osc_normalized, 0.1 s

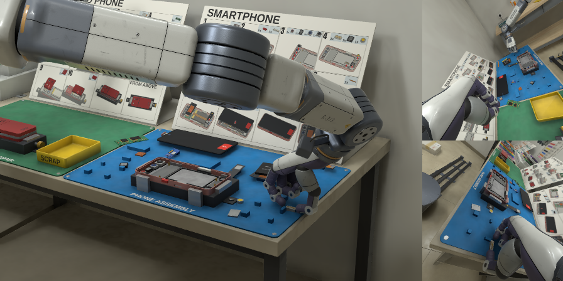R 443 -574 -2, 0 0 -100, 42 91 0, 14, tips 18 27 107, 17 67 108, 6 43 74, -10 40 66, -21 39 59. L 664 -38 227, -5 -20 -98, -3 98 -20, 0, tips 14 -39 123, 22 -48 125, 4 -49 124, -12 -51 122, -28 -53 110. Base. Camera -652 -806 561, 88 31 -36, 32 -95 -1

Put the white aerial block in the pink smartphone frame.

[0.000, 0.000, 0.000, 0.000, 0.000, 0.000, 0.82, 0.000, 0.032, 0.000, 0.005, -0.031, 0.004, 0.000, 0.000, 0.000, 0.000, 0.000, 0.000, 0.000, 0.000, 0.000, 0.000, 0.000, 0.000, 0.000, 0.000, 0.000, 1.00, 0.000, 0.000, 0.000, 0.000, 0.000, 0.000, 0.000, 0.000, 0.000, 0.000, 0.000, 0.000, 0.000, 0.000, 0.000, 0.000, 0.000, 0.000]
